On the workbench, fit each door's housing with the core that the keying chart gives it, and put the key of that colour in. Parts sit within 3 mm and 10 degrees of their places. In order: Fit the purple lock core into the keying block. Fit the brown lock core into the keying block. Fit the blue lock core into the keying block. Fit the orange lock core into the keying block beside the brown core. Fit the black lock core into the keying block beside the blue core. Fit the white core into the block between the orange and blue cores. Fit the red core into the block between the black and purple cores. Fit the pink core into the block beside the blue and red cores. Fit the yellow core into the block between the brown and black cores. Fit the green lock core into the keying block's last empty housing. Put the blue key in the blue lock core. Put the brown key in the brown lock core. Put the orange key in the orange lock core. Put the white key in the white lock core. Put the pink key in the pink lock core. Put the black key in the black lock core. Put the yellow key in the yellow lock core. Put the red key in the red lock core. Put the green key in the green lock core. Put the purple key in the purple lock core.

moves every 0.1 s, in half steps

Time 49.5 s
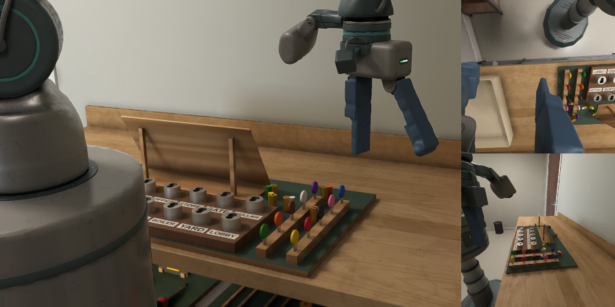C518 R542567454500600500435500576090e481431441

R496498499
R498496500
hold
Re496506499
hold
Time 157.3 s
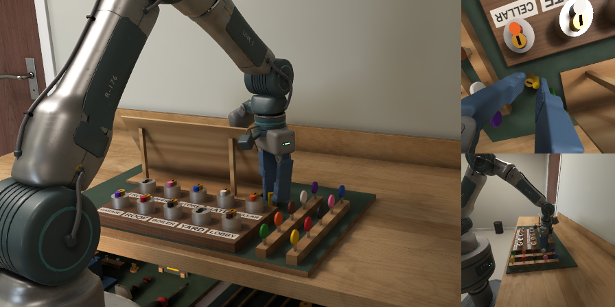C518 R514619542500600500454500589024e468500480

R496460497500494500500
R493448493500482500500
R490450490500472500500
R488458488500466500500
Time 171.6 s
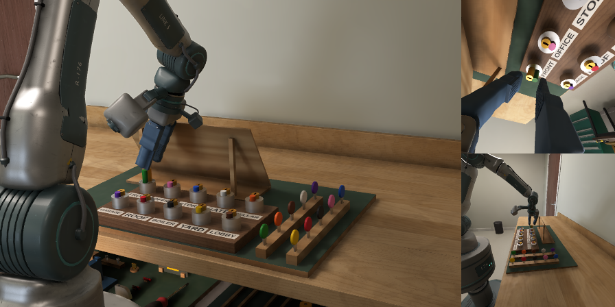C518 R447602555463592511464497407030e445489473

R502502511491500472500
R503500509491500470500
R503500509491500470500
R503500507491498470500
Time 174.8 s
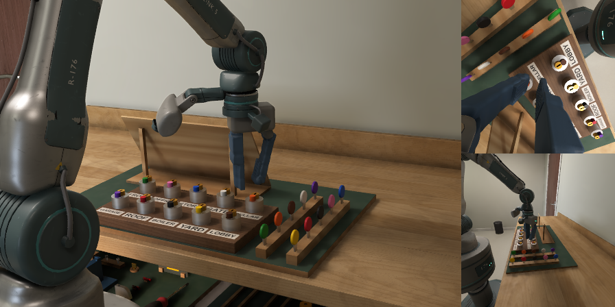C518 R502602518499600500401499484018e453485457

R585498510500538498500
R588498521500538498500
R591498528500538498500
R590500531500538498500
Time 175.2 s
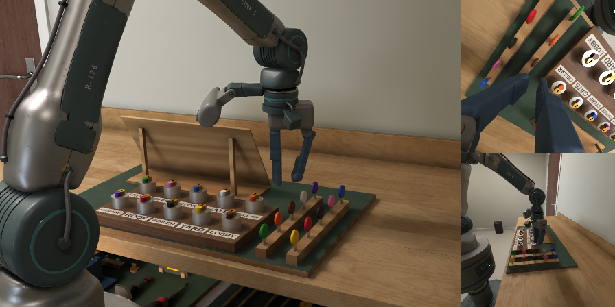C518 R521602522499600500401499512018e464491463

R590500533500538498500
R589500535500538498500
R586504533500536498500
R576506529500532498500
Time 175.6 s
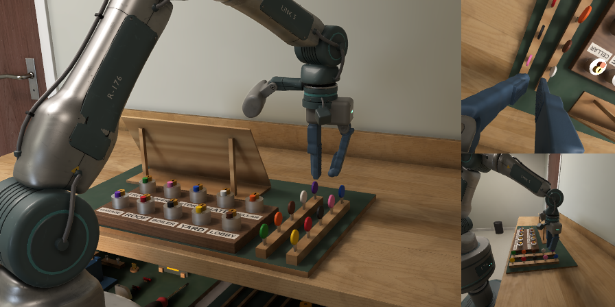C518 R540603530499600499408499539018e476500471

R555510522500522498500
R532510514500512498500
R511506504500506498500
hold
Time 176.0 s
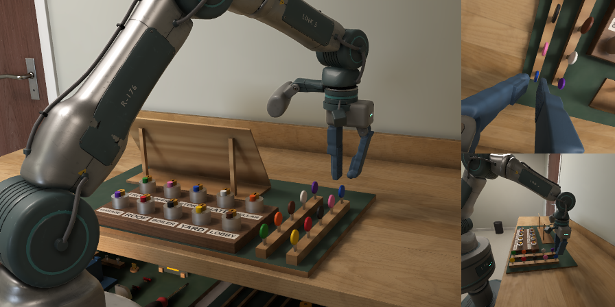C518 R548606533499600499413500550018e482506475

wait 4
R498498500
hold
hold
R500510498
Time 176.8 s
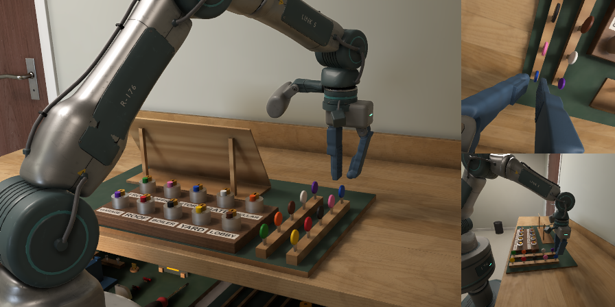C518 R548606533500600499413500550018e482506475

R503524496
R503534496
R501532496
R501528496
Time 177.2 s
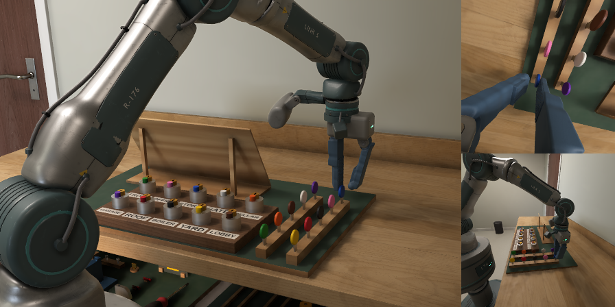C518 R549612533500600499413500550018e484508476

R500524498
hold
R498502500
hold
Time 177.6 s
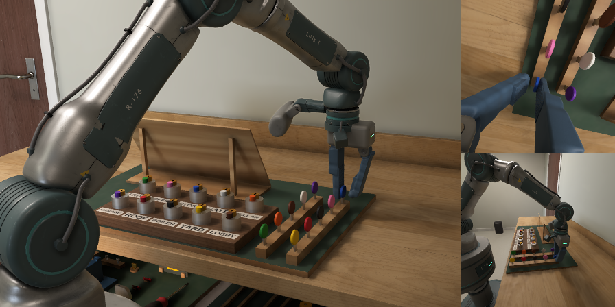C518 R549616533500600499413500550018e485509477

R498498498502500500482
hold
R498496498500500500500
R498496500
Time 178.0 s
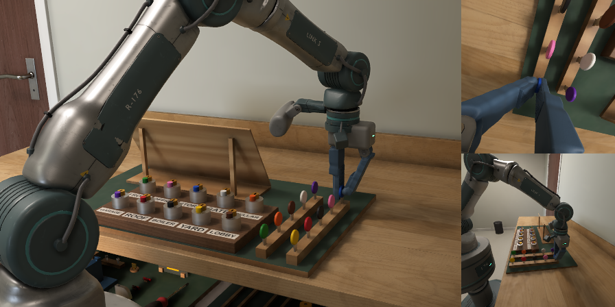C518 R549616533500600500413500550004e485509477

hold
hold
R498478500
R496454499
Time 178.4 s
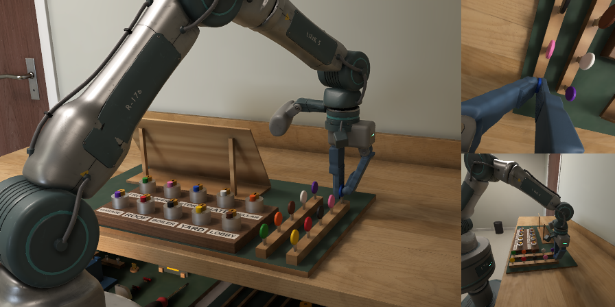C518 R549614533500600500413500550004e485508477

R482430497
R465424494
R435434491
R409456489
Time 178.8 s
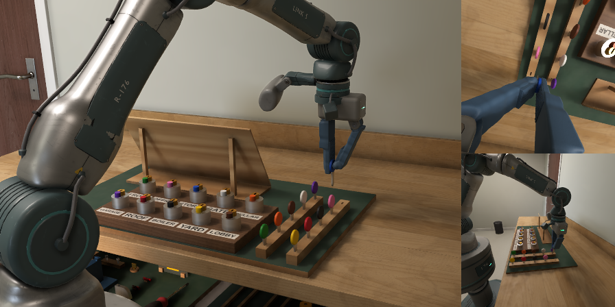C518 R542600532500600500413500550004e477500472

R394476490
R390490491
R389498497502500502500
R388498505
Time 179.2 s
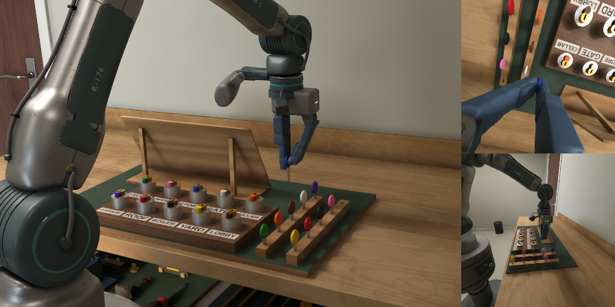C518 R519598530500600500413500550004e463491466

R390496516
R390498524
R393498533
R396498539
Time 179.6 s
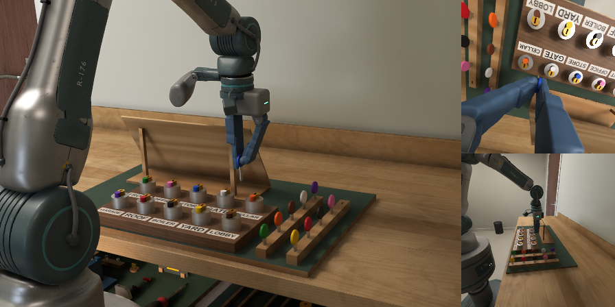C518 R496598535500600500413500550004e452487464

R404502541501500504500
R412506538
R438510528
R463512516
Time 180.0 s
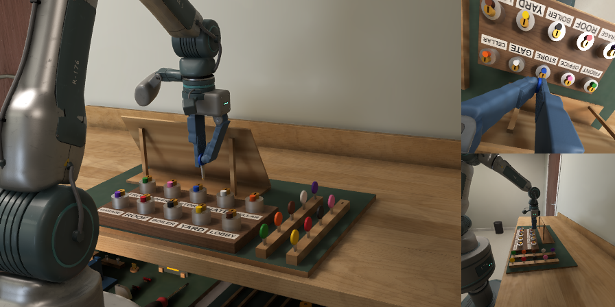C518 R478599543499600500413499550004e446487467

R485508504
hold
hold
hold
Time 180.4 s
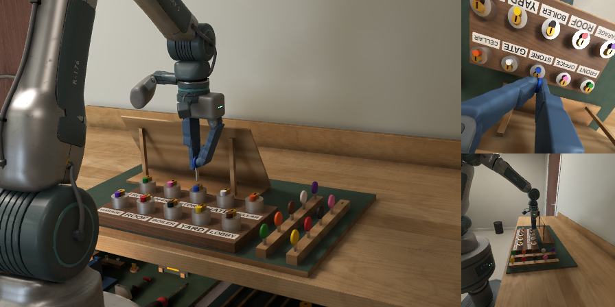C518 R476601544498600501413498550004e446488468

hold
R500498498
hold
R502498498
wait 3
R499500496
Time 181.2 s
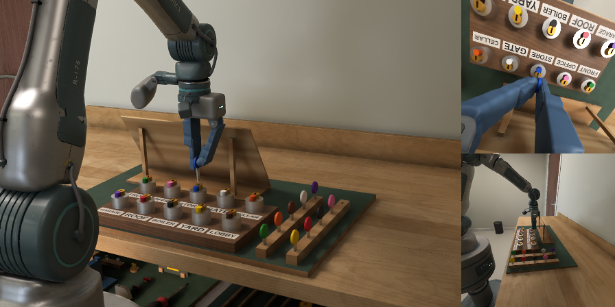C518 R477601544498600501413498550004e446488468

R499504494
R501508496
R501510496
hold
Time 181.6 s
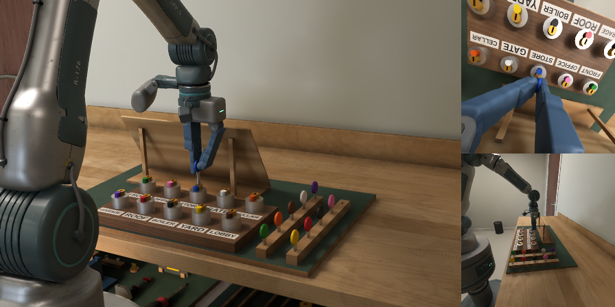C518 R477603544498600501413498550004e447488469

hold
hold
R500498498
R500500498
R500510498
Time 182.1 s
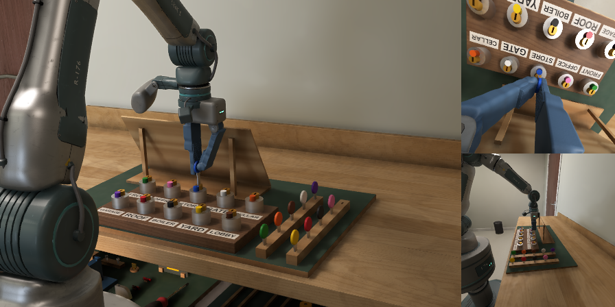C518 R477603544498600501413498550004e447488469

R498522498
R499528496
R499528496
R499518496
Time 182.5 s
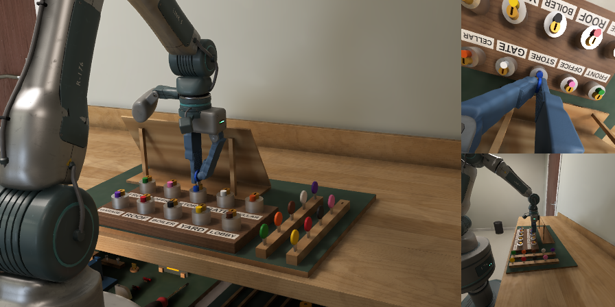C518 R477609544499600501413498550004e448489471

hold
hold
R499502496500500500512
hold
hold
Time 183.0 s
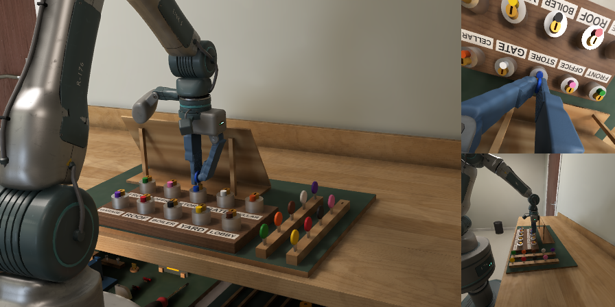C518 R477609544499600501413498550013e448490472

hold
R498498498
R496496499
R496486499
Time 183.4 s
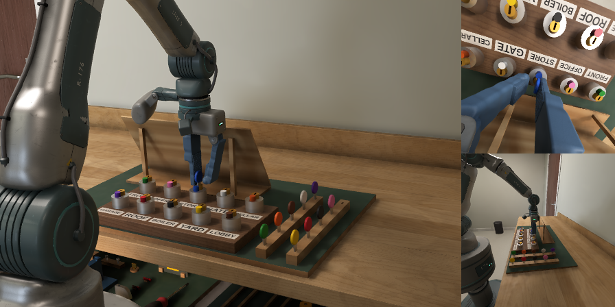C518 R476609544499600501413498550018e448490472

R498466498
R501452496
R503448496
R516458489
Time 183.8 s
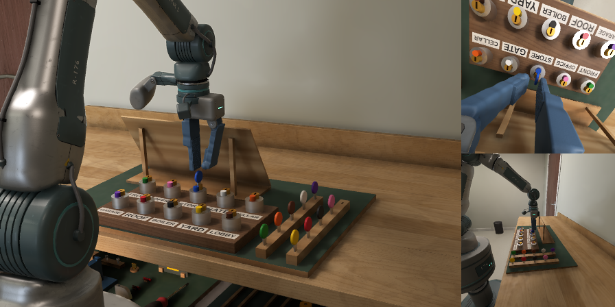C518 R477600544499600501413498550018e446488468

R537478474
R562492458
R580498447
R589498440498500498500
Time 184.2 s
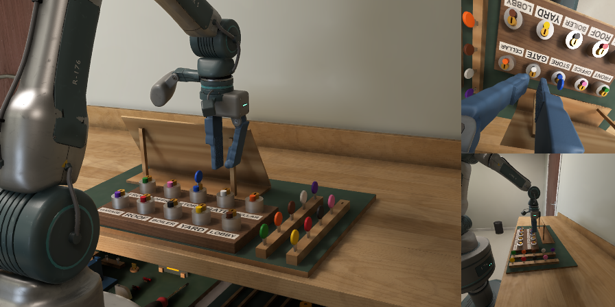C518 R491598535498600501413498550018e449487464

R592498436
R592498436
R592498438
R587498442
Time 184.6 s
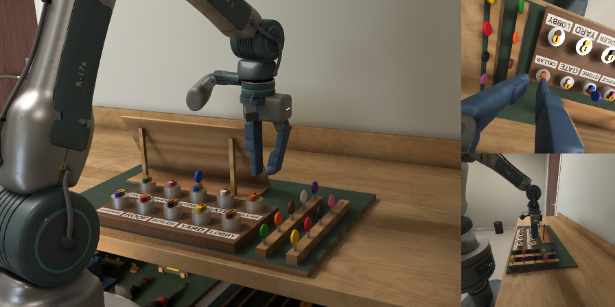C518 R510598522499600501413498550018e456487460

R578498448498500498500
R560504459
R537516476
R516528487
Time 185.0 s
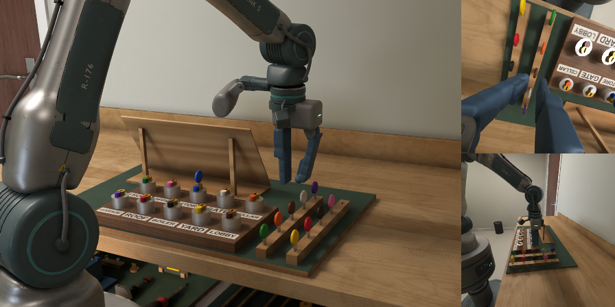C518 R521601515499600500413499550018e461488459

R505534495
R500526498
hold
hold
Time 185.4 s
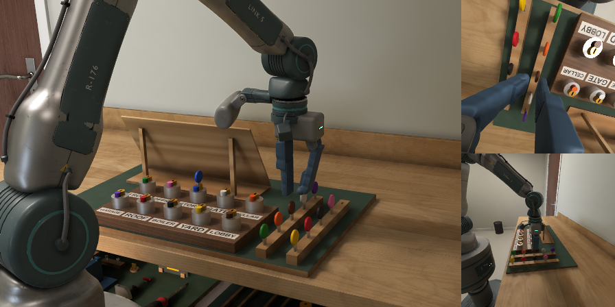C518 R522606515499600500413500550018e464489461

hold
hold
hold
R498498500
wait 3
R498512498
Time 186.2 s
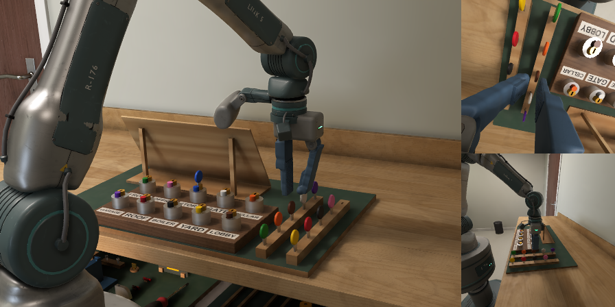C518 R521606515500600500413500550018e463489461

R498524498
R501532496
R501532496
R501530496
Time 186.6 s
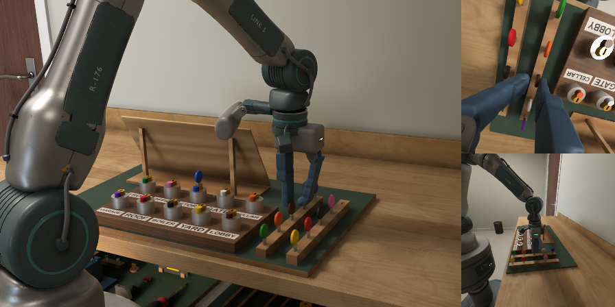C518 R522612515499600500413500550018e466491463

R500524498
R500512498
hold
hold
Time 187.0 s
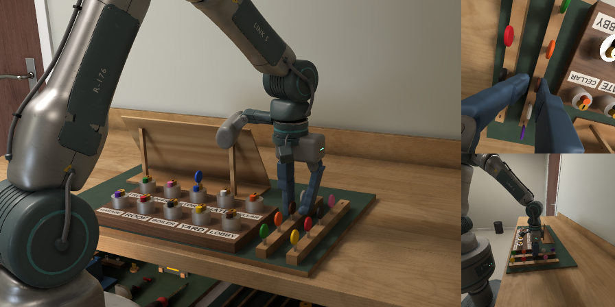C518 R522616515499600500413500550018e467492464

R498498500500500500482
R498498500
hold
hold
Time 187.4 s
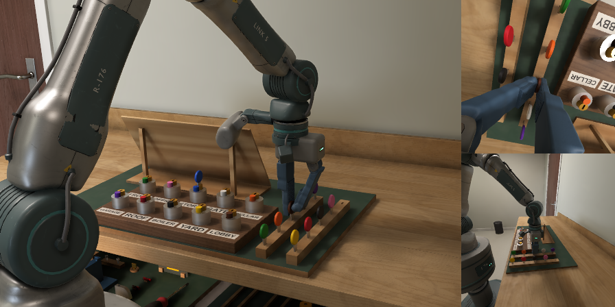C518 R522616515500600500413500550004e467492464

hold
hold
hold
hold
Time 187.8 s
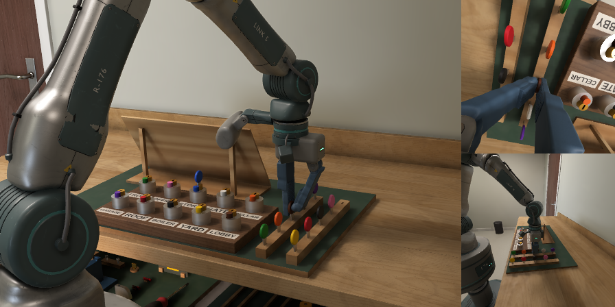C518 R522616515500600500413500550004e467492464

R498476498
R496452497
R483428495
R465420492
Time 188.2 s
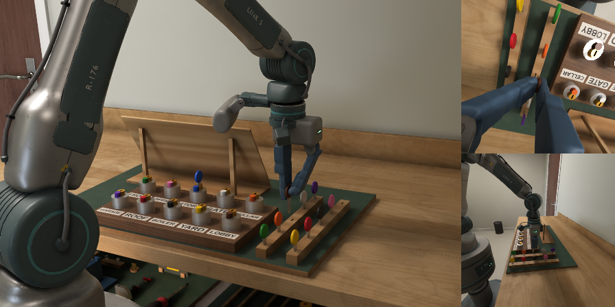C518 R520605514500600500413500550004e463489460

R436434485
R411460477500500502500
R399486475
R402500477502500502500
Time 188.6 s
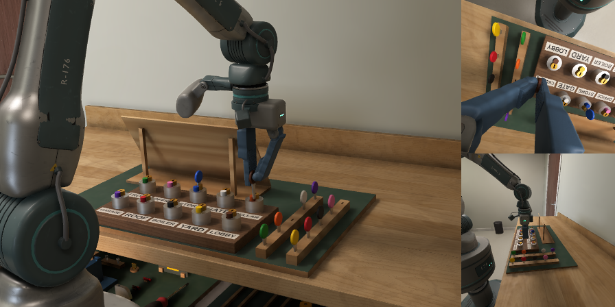C518 R502598510500600500413500550004e450483451

R428512482
R457516489
R483512495
R494502497500500502500
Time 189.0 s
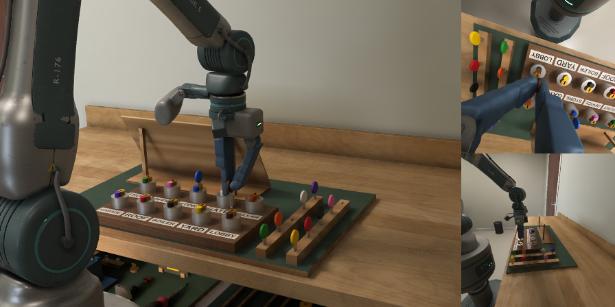C518 R494601508499600501413499550004e445482448

hold
hold
R500502498
R500506498
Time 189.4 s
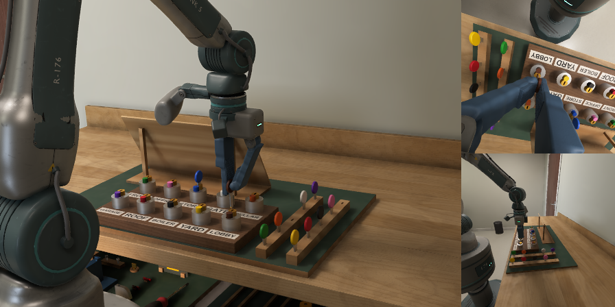C518 R494601508498600501413498550004e445482448

R500510498
R500510498
hold
R498500498
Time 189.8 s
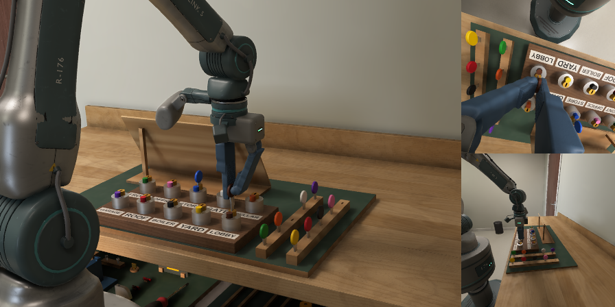C518 R494603508498600501413498550004e446482449

hold
hold
R498510498
R498522498
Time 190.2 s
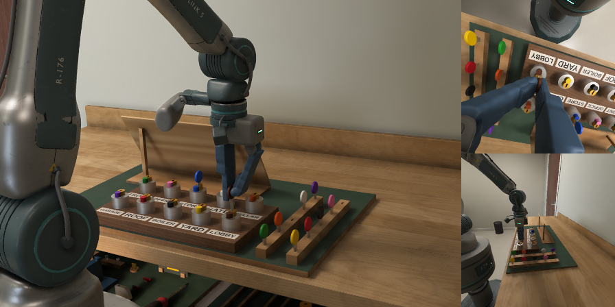C518 R494605508499600501413498550004e447482449

R498530498
R498528498
R498516498
R498504498
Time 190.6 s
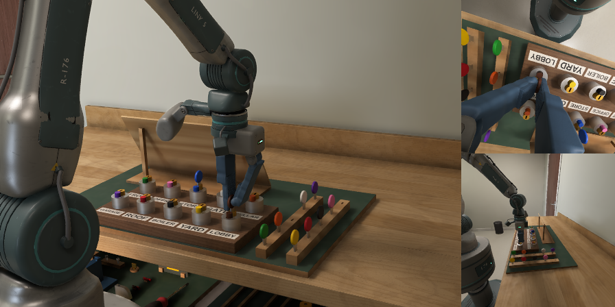C518 R494609508499600501413498550004e449483452

hold
hold
R498504498500500500512
hold
hold
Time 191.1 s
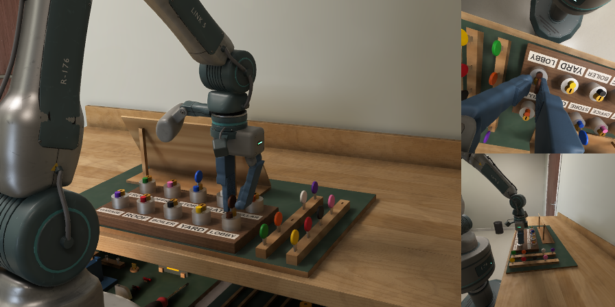C518 R494609507499600500413499550018e449483452

hold
R498500500
R496498501
R496486501
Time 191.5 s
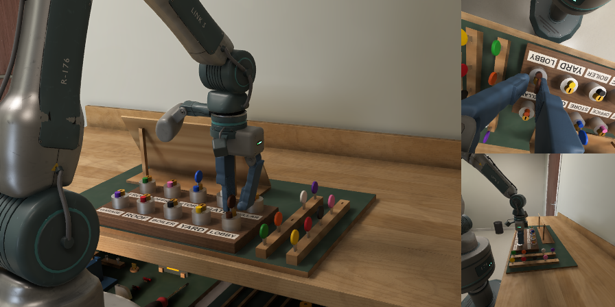C518 R493609508498600500413498550018e449483452

R496470499
R500448498
R505434497
R515440494
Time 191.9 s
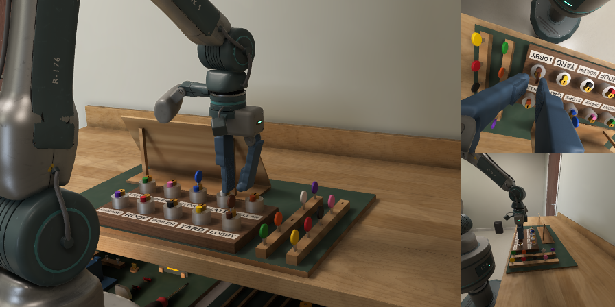C518 R494598508499600501413499550018e445481447

R532464491
R553488485
R577502479498500500500
R579516479498500498500
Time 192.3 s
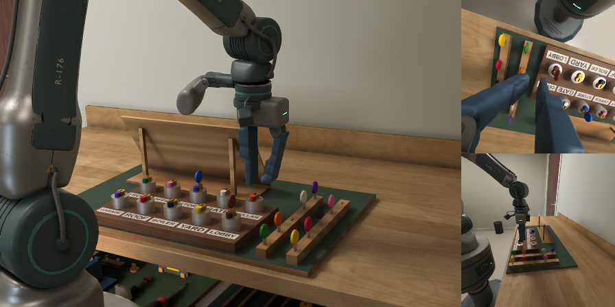C518 R507596504498600500413498550018e448482448

R562536482
R537544488
R517540493
R505526497
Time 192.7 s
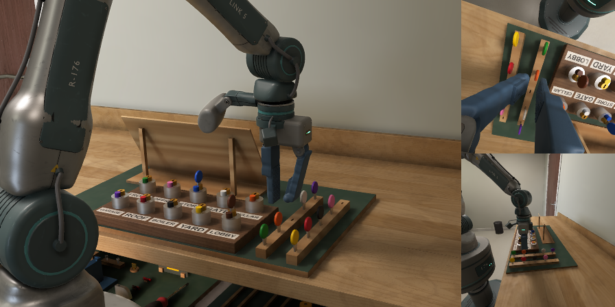C518 R514605502499600500413499550018e456485452

hold
hold
hold
hold
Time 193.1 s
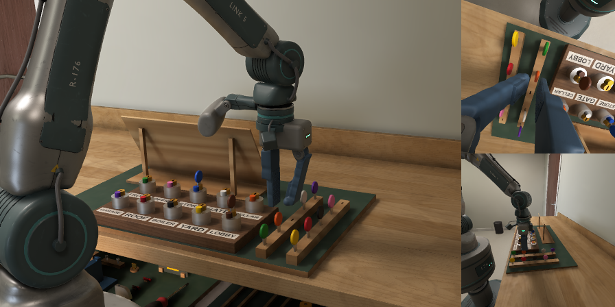C518 R514606502499600500413499550018e457485452

R498512498
R500524498
R501532496
R501532496
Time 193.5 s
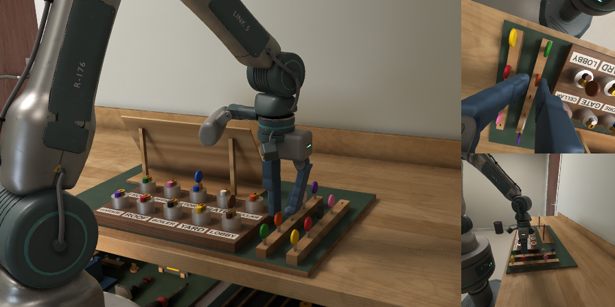C518 R515611502499600500413499550018e459486454

R500528498
R500524498
R500514498
hold
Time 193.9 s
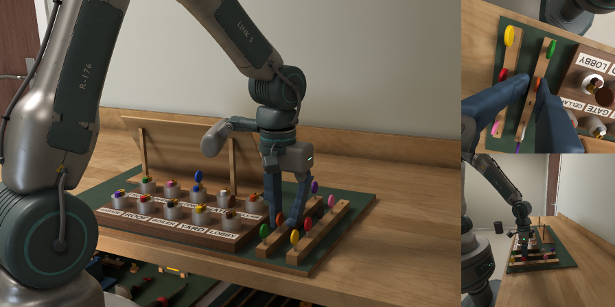C518 R515616502499600500413499550018e462488456

hold
R498496500500500498482
hold
R498498500500500500500
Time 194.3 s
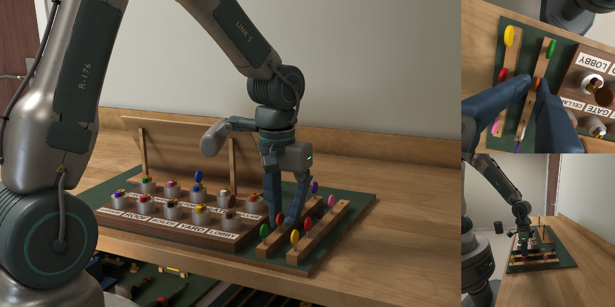C518 R515616502500600500413500550006e461487456

R498498498
hold
hold
hold
hold
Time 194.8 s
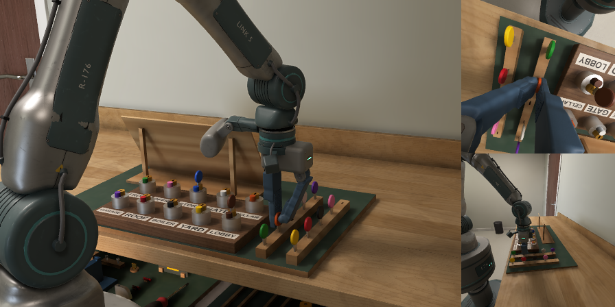C518 R515616502500600500413500550004e461487456

R498478500
R498454502
R494430511
R487422526
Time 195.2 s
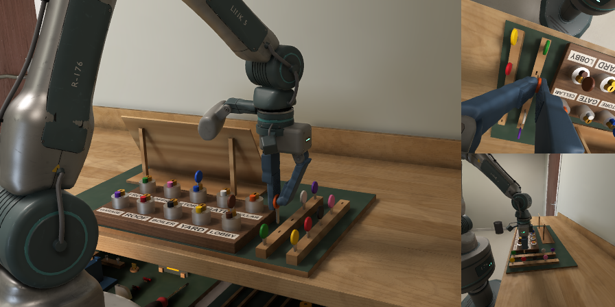C518 R514605504500600500413500550004e457485453

R478436555
R468460580500500502500
R464486593
R465500589502500502500
